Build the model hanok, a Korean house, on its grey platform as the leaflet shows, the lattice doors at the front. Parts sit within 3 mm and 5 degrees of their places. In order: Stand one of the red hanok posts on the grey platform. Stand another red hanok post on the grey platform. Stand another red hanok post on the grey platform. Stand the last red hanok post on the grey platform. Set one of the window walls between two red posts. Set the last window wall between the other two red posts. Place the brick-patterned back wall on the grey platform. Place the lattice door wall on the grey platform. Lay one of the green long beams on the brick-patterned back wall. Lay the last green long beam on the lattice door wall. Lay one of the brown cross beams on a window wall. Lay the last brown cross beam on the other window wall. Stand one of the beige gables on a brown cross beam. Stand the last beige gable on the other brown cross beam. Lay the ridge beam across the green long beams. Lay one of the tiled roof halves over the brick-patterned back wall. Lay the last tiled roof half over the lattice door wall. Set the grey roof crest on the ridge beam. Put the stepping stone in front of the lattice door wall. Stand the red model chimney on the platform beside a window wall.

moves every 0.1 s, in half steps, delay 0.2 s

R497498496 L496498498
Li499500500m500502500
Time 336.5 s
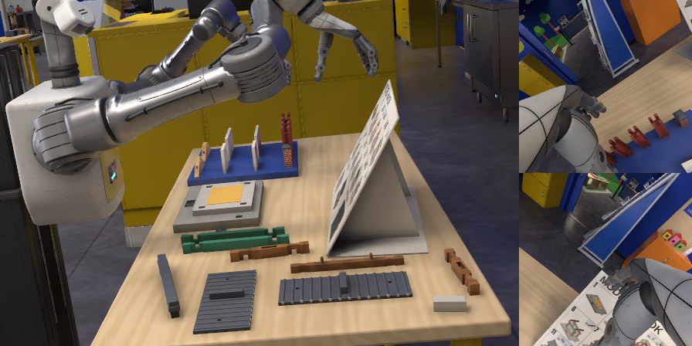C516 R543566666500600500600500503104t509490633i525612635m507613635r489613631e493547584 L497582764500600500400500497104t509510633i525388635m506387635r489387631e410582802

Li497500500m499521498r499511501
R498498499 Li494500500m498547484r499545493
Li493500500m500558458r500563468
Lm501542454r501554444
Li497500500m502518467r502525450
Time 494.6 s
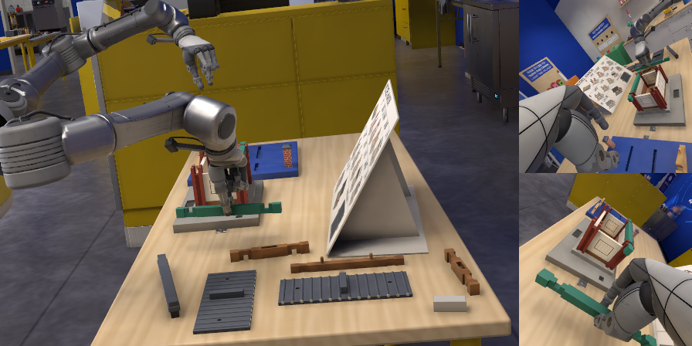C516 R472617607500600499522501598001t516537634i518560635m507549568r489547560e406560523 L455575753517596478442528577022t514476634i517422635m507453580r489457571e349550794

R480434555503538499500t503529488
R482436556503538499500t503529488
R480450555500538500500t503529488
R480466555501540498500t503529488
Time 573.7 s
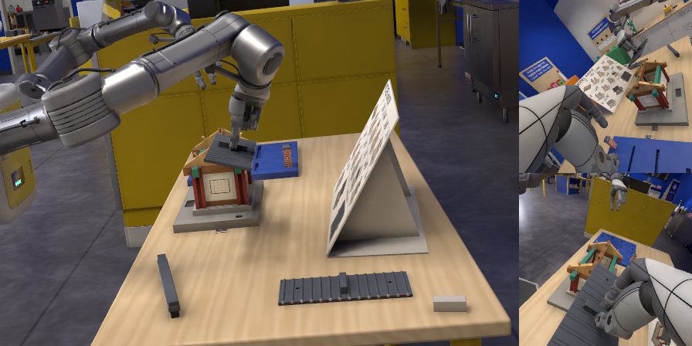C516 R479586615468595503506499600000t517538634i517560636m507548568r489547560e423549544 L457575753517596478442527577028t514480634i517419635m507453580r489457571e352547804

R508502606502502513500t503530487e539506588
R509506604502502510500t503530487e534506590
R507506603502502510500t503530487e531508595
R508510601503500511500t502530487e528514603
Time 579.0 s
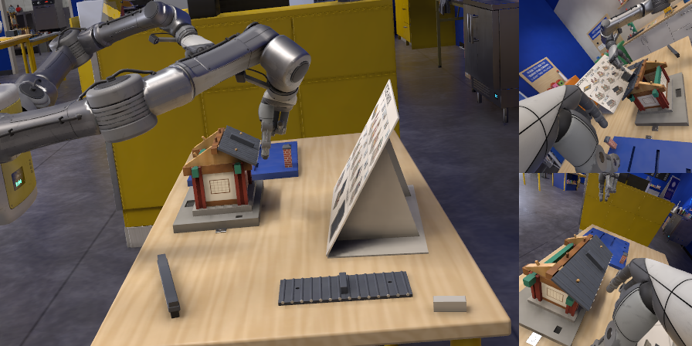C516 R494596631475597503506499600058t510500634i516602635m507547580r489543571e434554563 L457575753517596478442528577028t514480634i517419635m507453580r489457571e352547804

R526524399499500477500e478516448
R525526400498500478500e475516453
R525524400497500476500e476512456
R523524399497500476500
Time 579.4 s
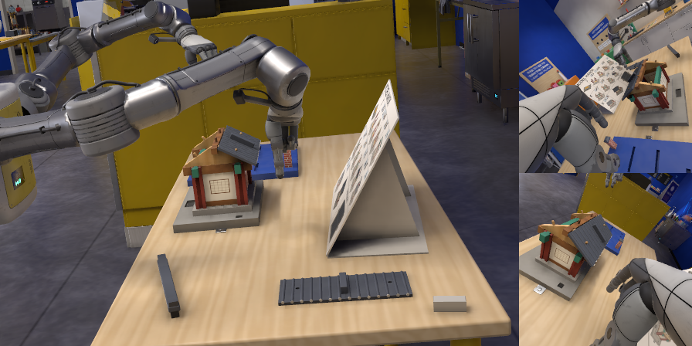C516 R501601610492600502506499600057t510501634i516602635m507547580r489543571e428556549 L457575753517596478442528577028t514480634i517419635m507453580r489457571e352547804

R523524399499500477500
R523526399499500477500
R525526400497502476500e481518467
R525526400497502476500e479516471
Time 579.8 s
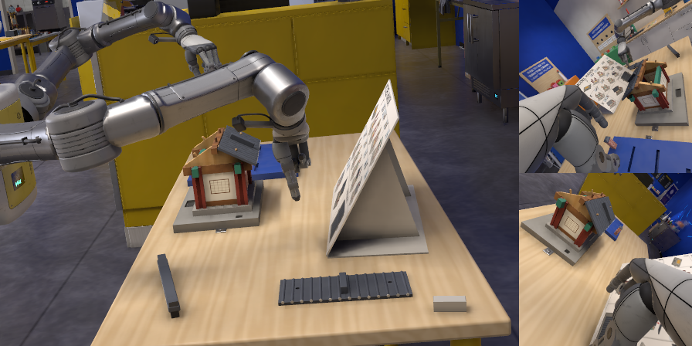C516 R507607588509600501506499600057t510501634i516602635m507547580r489543571e422560539 L457575753517596478442528577028t514480634i517419635m507453580r489457571e352547804

R525524400499500477500e484518478
R525526400499500477500e487522482
R526526399497502476500
R525526400497502476500
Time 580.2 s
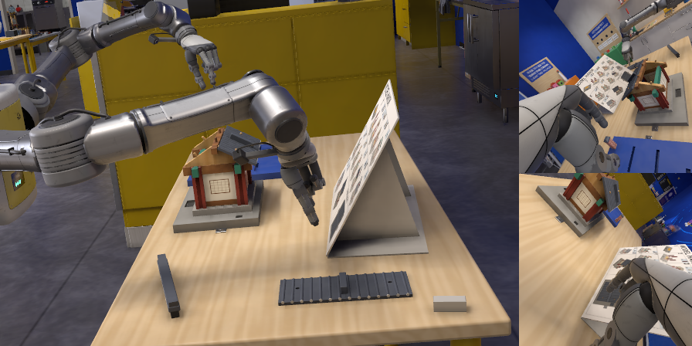C516 R514613567526597499506499600057t510501634i516602635m507547580r489543571e417564532 L457575752517596478442528577028t514480634i517419635m507453580r489457571e352547804

R525528405498500478500
R522534410498500478500
R517538432498500483500
R508536463498502490500
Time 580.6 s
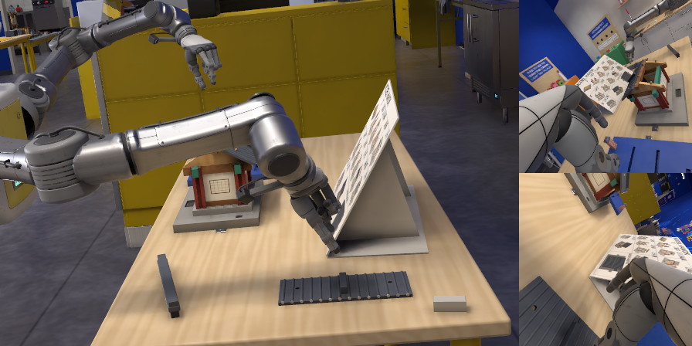C516 R520619546542591498506499600057t510501634i516602635m507547580r489543571e415569529 L456575752517596478442527577028t514480634i517419635m507453580r489457571e352547804

R501526489
R498512499
R497502501498500499500
hold
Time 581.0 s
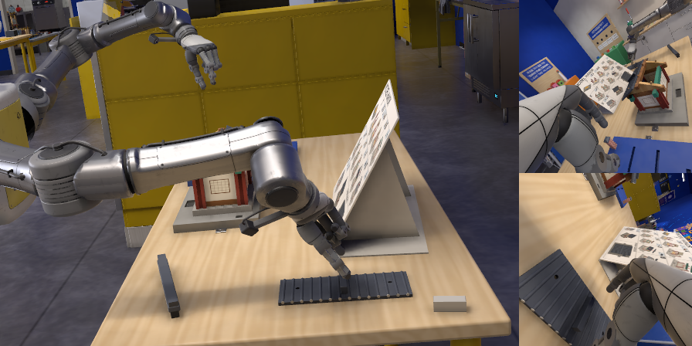C516 R522626538547588497507499600057t510501634i516602635m507547580r489543571e415574530 L457575752517596478442527577028t514480634i517419635m507453580r489457571e352547804

hold
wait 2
R497496505
Re507494508
hold
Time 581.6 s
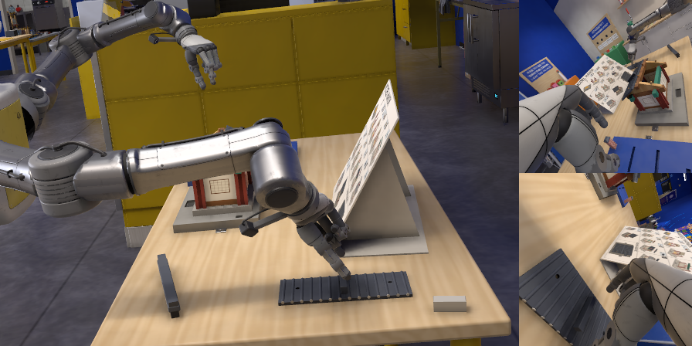C516 R522626538547588497507500600057t510501634i516602635m507547580r489543571e415575529 L457575752517596478442527577028t514480634i517419635m507453580r489457571e352547804

hold
hold
R498514499t500501500i500497500
R498532499t500503500i500495500
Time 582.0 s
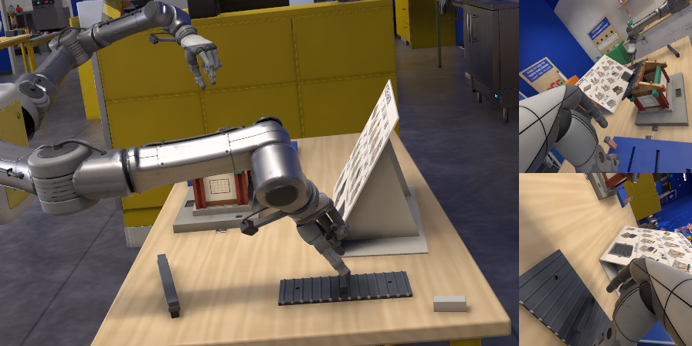C516 R522626539547588497507500600057t510501634i516602635m507547580r489543571e415574529 L457575752517596478442527577028t514480634i517419635m507453580r489457571e352547804

R498540499
R498534499t500503500i500495500
R496520498t500503500i500495500
Ri500495500
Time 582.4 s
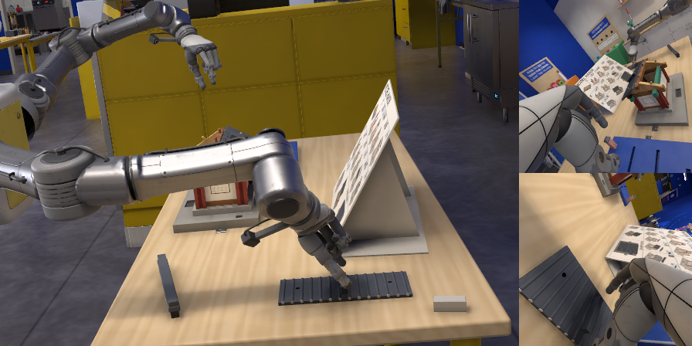C516 R523631539547588497507500600053t511503634i516597635m507547580r489543571e415577530 L457575752517596478442527577028t514480634i517419635m507453580r489457571e352547804

Rt500503500i500495500
Rt500503500i500501500
R497498501i500502500
Rt500503500
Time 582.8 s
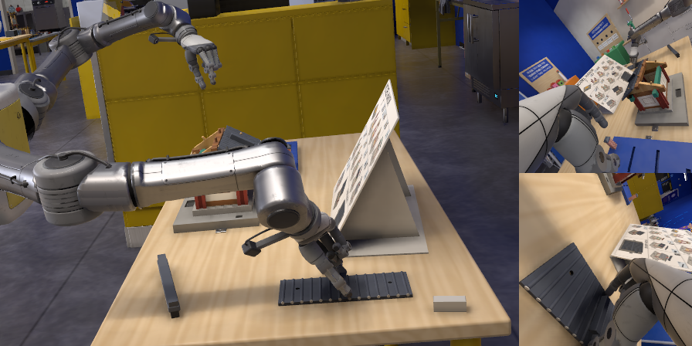C516 R522634538547588497507500600047t511506634i516592635m507547580r489543571e415579530 L457575752517596478442527577028t514480634i517419635m507453580r489457571e352547804

hold
Rt500502500
Rt500502500
R497496501
R497482501t500502500
R497468501e509480505
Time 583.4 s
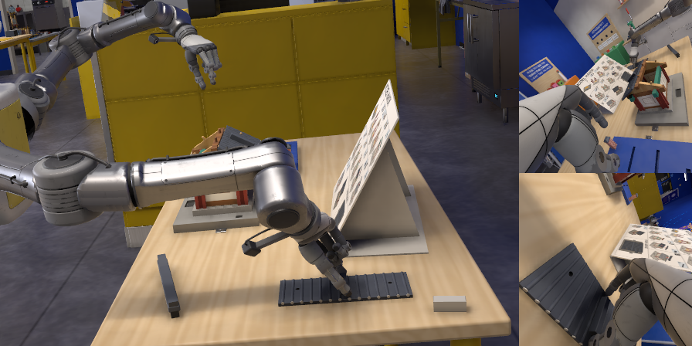C516 R522634538547588497507500600044t512510634i516594635m507547580r489543571e415579530 L457575752517596478442527577028t514480634i517419635m507453580r489457571e352547804

R497462501
R498466499t500502500
R497478501
R497492501
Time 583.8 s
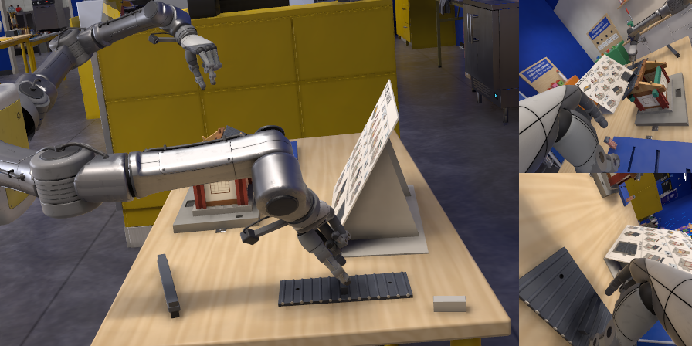C516 R522628539547588496507500600043t512511634i516594635m507547580r489543571e415575530 L457575752517596478442527577028t514480634i517419635m507453580r489457571e352547804

hold
Rt500501500
hold
hold
Rt500501500
hold
hold
Rt500501500
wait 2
Ri501496500
Rt499497500i500499500
Rt500500499i500497500
